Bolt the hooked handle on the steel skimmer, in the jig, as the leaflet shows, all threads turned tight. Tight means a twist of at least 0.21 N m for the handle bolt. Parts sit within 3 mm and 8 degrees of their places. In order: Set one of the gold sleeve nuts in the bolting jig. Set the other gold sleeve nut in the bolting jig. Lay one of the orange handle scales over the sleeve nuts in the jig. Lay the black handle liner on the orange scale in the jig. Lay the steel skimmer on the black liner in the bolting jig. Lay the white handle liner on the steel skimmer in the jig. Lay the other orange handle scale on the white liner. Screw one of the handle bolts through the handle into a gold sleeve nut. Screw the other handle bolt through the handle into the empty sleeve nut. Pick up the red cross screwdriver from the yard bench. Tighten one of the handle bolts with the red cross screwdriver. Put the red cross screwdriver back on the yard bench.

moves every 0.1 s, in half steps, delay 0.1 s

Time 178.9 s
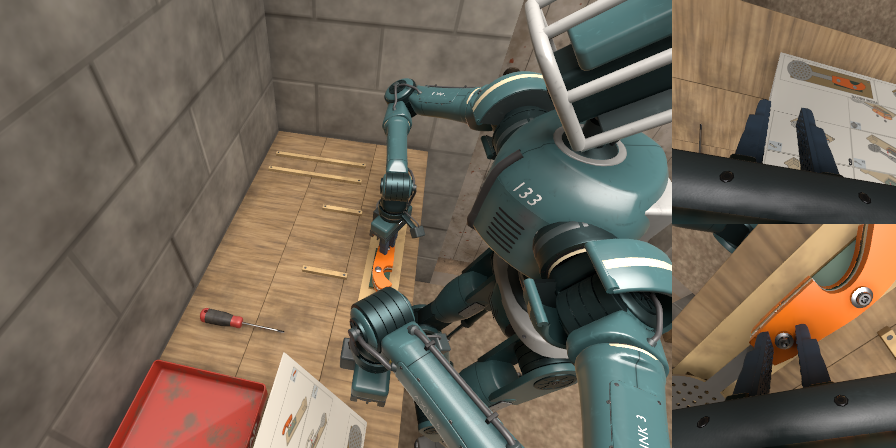C548 R538707412500600500453500412023e550642486 L517663307499600501480500402026e559603245

R500500498499376502500
R500500500500376500500
R500500500500390500488e483474496
R500500500500474500500
R500500500500564500500
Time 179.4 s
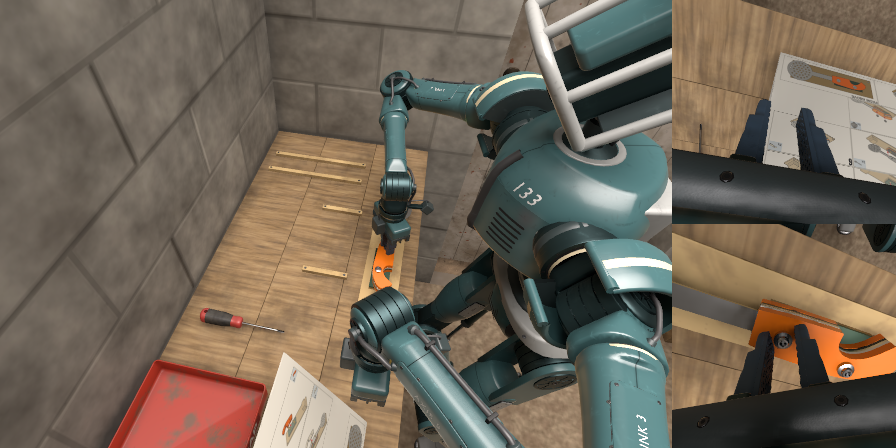C548 R537707412500600500535500406016e546637485 L517663307499600501480500402026e559603245

R500500500500614500500
R500500500501626498500
R500500500501626498494
R500500500500624500500
R500500500500626500500
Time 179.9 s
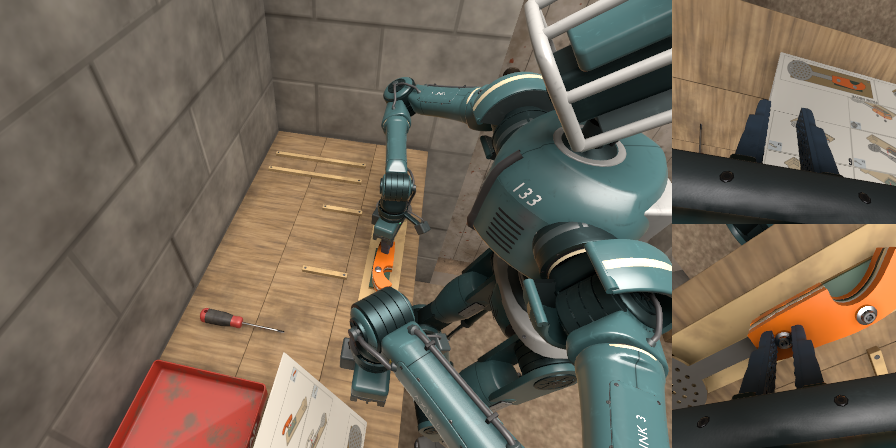C548 R538707412500600500435500424016e550644486 L517663307499600501480500402026e559603245

R500498500501624498500
R500498500501624498500e512518499
R500500500502624500500
R500500500500624500500
R502500500500624500500
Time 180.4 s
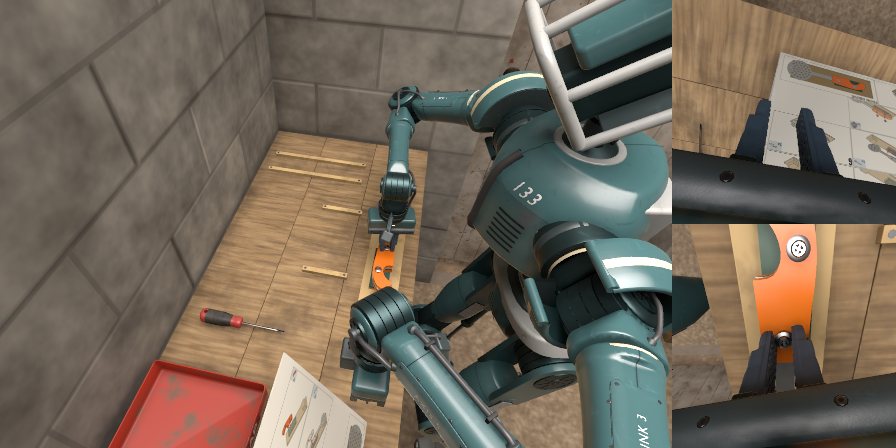C548 R538707412500600500403500525016e554649485 L517663307499600501480500402026e559603245

R502500500500624498500
R502498500500626498500
R500500500500624498500e514522497
R500500500500624498500
R500500500500624498500
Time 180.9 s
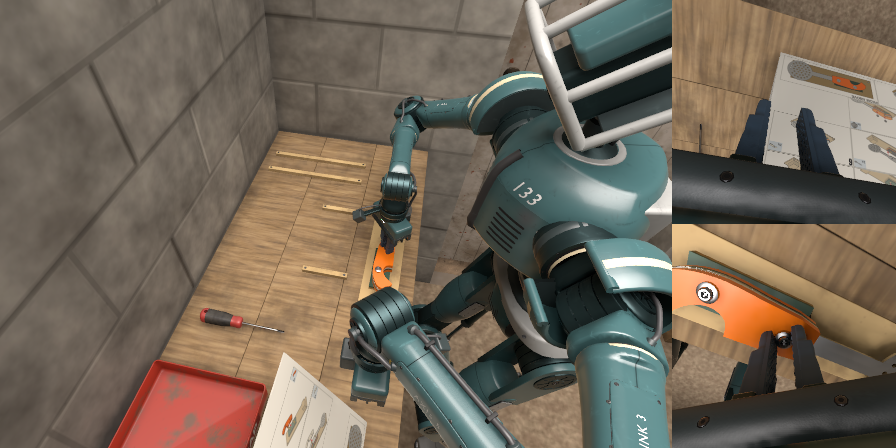C548 R538707412500600500478500598016e559656484 L517663307499600501480500402026e559603245

R500500500500626498500
R502500500500624498500
R500500500500626498500
R500500500500626498500
R500500500500626498500
